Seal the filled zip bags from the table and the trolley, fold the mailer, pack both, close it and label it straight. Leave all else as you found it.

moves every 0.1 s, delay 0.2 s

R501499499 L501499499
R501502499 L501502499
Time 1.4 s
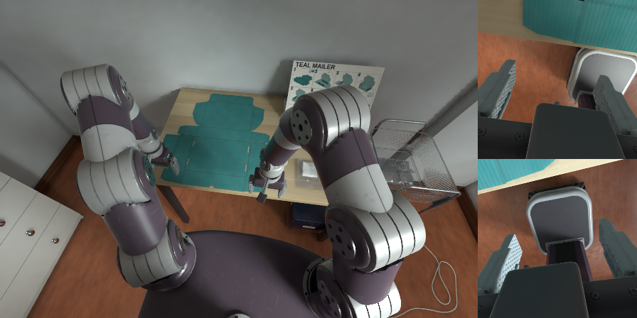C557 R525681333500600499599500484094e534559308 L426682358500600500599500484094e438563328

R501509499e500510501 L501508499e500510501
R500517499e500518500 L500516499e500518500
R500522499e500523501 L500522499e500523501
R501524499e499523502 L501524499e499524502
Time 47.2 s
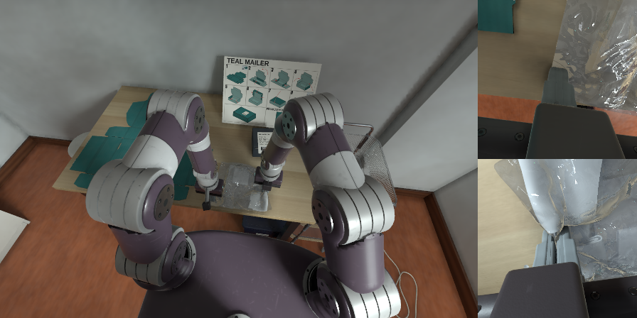C556 R527695343500600500402500520006e533571321 L474697336500600500598500483000e471572323

L500493499
L500492500
hold
hold
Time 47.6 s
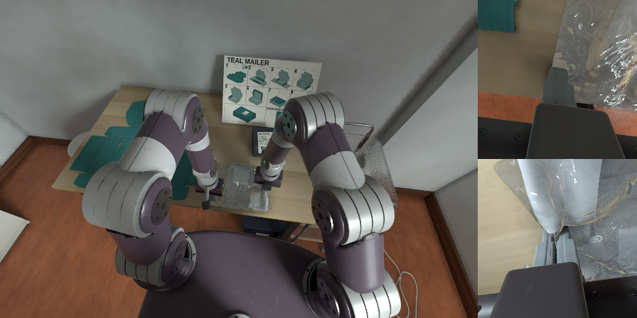C557 R527695342500600500402500520006e534571320 L474695336500600500598500483000e471570321

hold
L499500490
L497501482
L498504486
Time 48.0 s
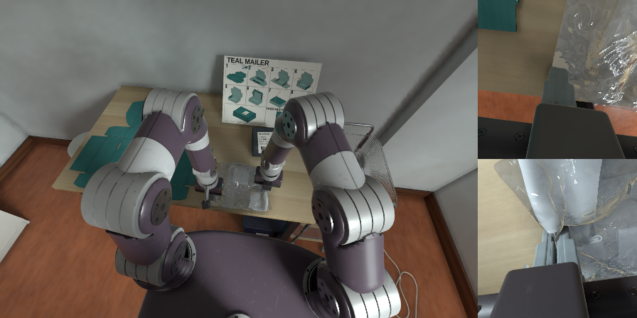C557 R527695342500600500402500520006e533571320 L474695334500600500598500483000e471569321

L500506494
L500507499
L500505500
hold
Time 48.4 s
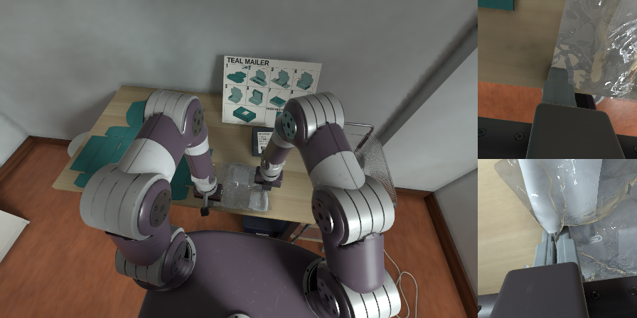C556 R527695343500600500402500520006e533571320 L473697331500600500598500483000e471571321

hold
L500498499
L500489499e498491492
L500472500e495477480
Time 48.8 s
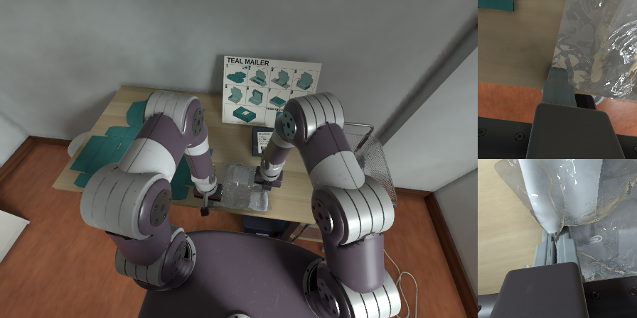C556 R527695343500600500402500520006e533571320 L473697331500600500599500483000e471571321

R502499498501500500500e500500500 L500457499e493465473
R510499496504500501500 L501450499
R517500496507500502500 L501452499
R513500497505500501500 L501470499
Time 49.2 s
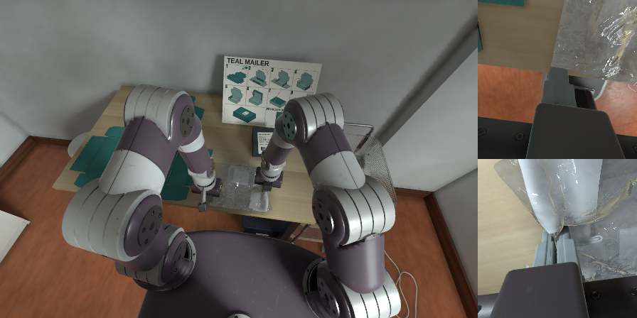C556 R529696342499600502402499520006e535571320 L473682331500600500598500483000e469558310

L500490499
hold
L500499500
hold
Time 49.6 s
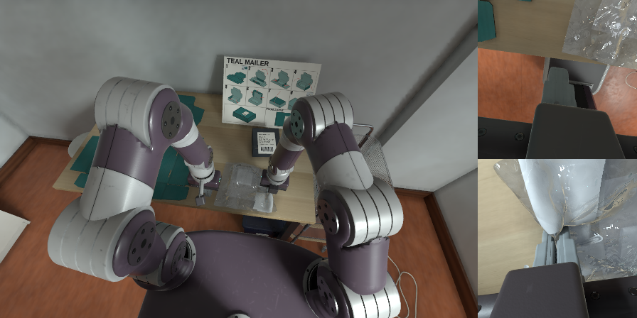C556 R532696342498600506402497520006e537570319 L473674331500600500598500483000e467553305

hold
R501499499501500500540 L503497506501507500540
R501498499500500500540 L506496513501515500540
R500494499500500500540 L508495515501519501540
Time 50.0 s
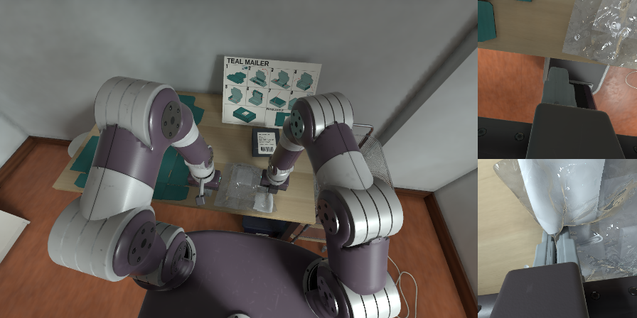C556 R532696342499600507402497520011e537570320 L474673332500600500598500479014e468552305

R500489500500500500515 L508495514501519501540
R500474499 L508495514501519500540
R500462498500501500500 L508495514501519500500
R501469495500507501500 L508494514501518500500
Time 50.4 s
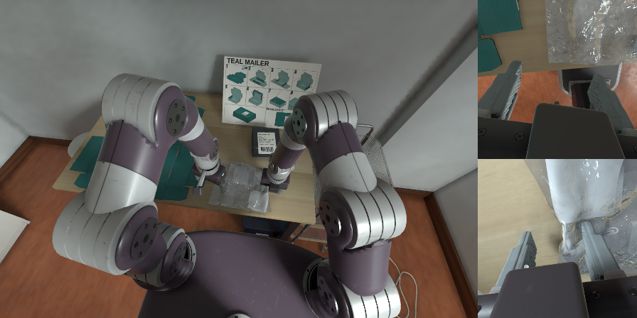C557 R532690341498600506402497520056e538565316 L477672339499600501588501452094e469553307

R501484491500514501500 L508494515501518500500
R501492491500518501500 L507495515501518501500
R501493491500519501500 L507496514501518501500
R501492490500518501500 L506496512501515500500
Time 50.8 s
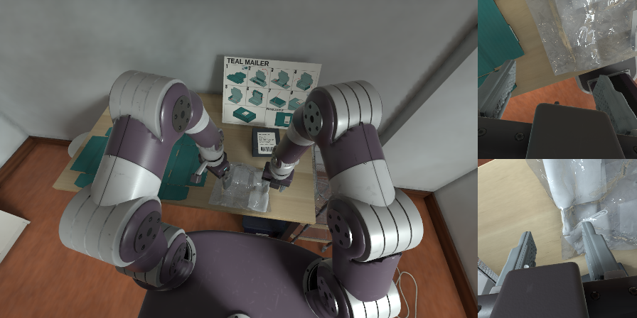C556 R532681339498600507407496537056e539558310 L480670346499600502571503429094e471553309

R501492489500518501500 L505496509501511500500
R501493489500518501500 L504497507501509500500
R501493490499518502500 L504497507501510500500
R500492491500518502500 L506496510501513500500
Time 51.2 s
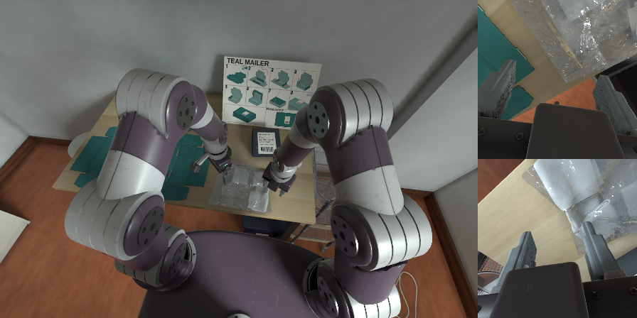C556 R532678335499600508421494561056e539554307 L482668351499600504556503417094e472554311

R501492490500519501500 L507496512501516500500
R501492490500518501500 L506496511501514500500
R501493489500518501500 L504496508501511500500
R501493490500518501500 L504496507501509500500
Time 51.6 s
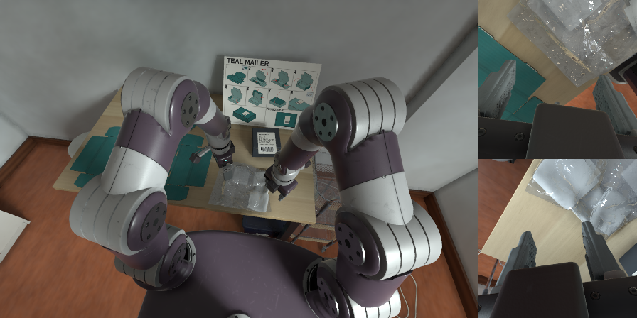C556 R533674331499600508441493581056e540551302 L485667355500600504538504407094e473554312

R501492490500518501500 L504497507501510501500
R501493490500518501500 L506497511501513501500
R501493490500518501500 L507495514501517500500
R501493490499518502500 L507495514501518500500
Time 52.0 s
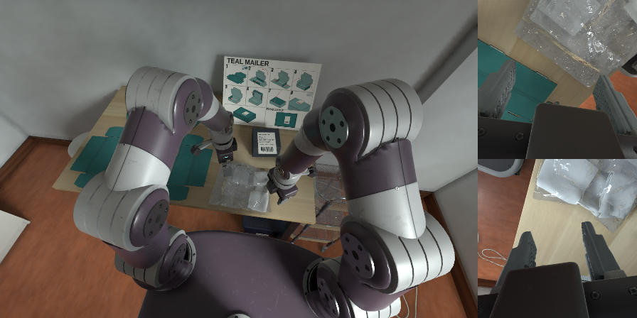C556 R533671327500600509466492594056e540549298 L487666360499600506521506402094e474555314

R500492490500518502500 L507495514501518500500
R501492490500518501500 L507495512501515500500
R501492490500518501500 L505496508501511500500
R501493489500519501500 L504497507501509500500
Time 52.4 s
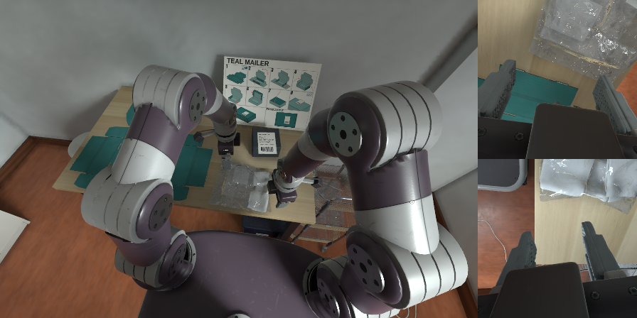C556 R534668323501600509493491599056e541546293 L490664366501600506495506400094e475556317

R500494490500517501500 L504498506500508500500
R500496494500510501500 L502498503500505500500
R500498498
hold
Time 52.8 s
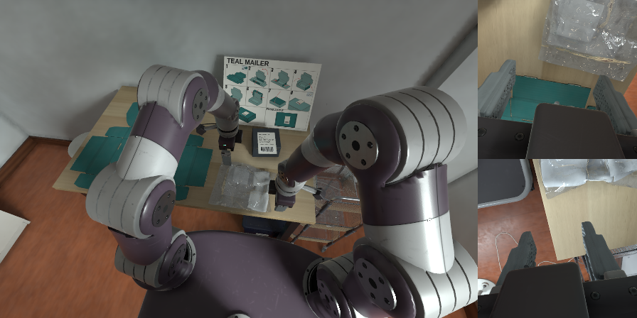C556 R534666320501600509516491598056e542544288 L491663368501600506484506401094e475557318

hold
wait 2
R499499499
hold
L499499499
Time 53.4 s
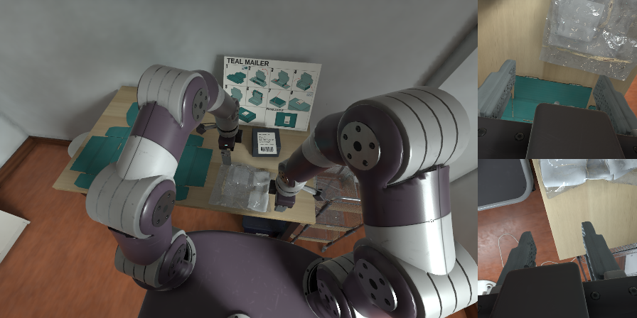C556 R534666320501600509516491598056e542544288 L491663368501600506484507402094e475557318

hold
hold
hold
B500504500
B500512500
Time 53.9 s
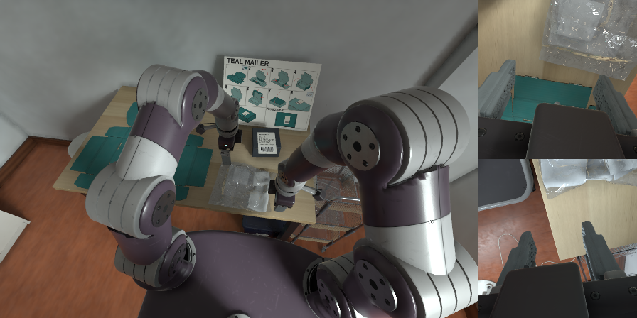C556 R534666320501600509516491598056e542544288 L491663368501600506484507402094e475557318

B500520500
B500528501
B500536501
B500543500
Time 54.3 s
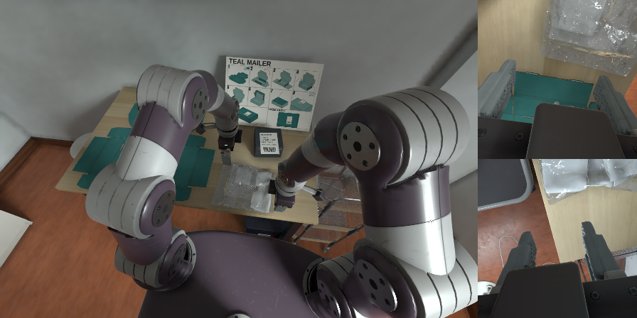C556 R533666320501600509516491598056e539544289 L490663369501600507484507402094e472557318

B499550500
B499556501
B500560501
B500564501
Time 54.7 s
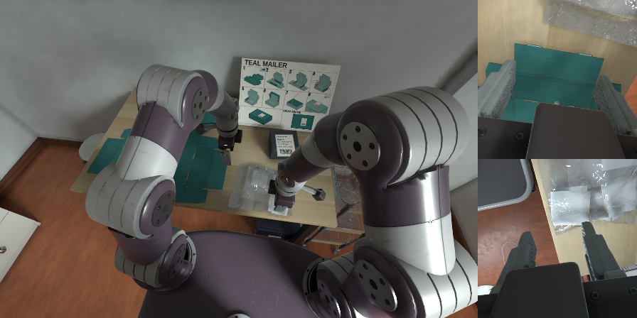C556 R533666320501600509516491598056e537544289 L490663368501600506484507401094e471557318

B499568501
B499570501
B500571501
B500571501
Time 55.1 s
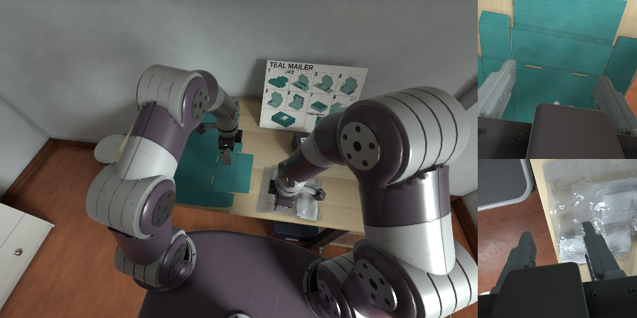C557 R533666320501600509516491598056e538544289 L491663368501600506484507401094e471557318

B499569501
B499567501
B499564501
B500561501
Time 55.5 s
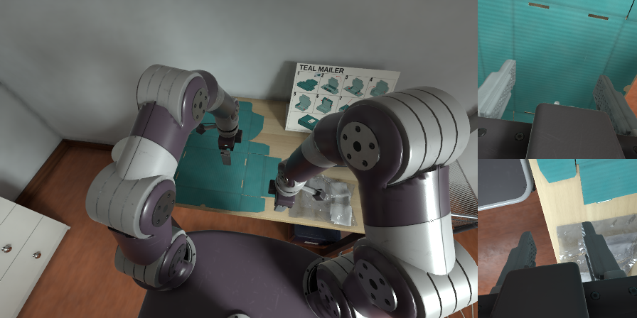C557 R534666320501600509516491598056e538544288 L491663368501600506484507401094e472557318

B500556501
B500550501
B499544501
B500536501
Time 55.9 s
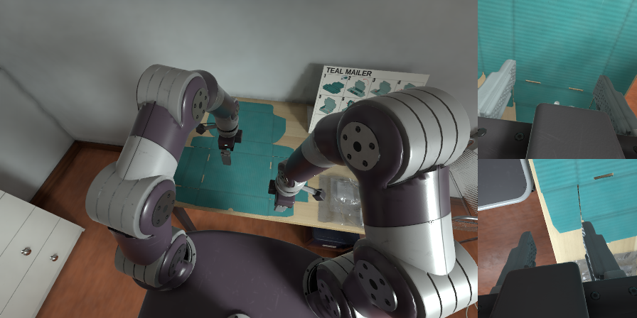C557 R534666320501600509516491598056e540544288 L491663368502600506484507401094e473557318

B500528500
B500521500
R502500499 B500512500
hold
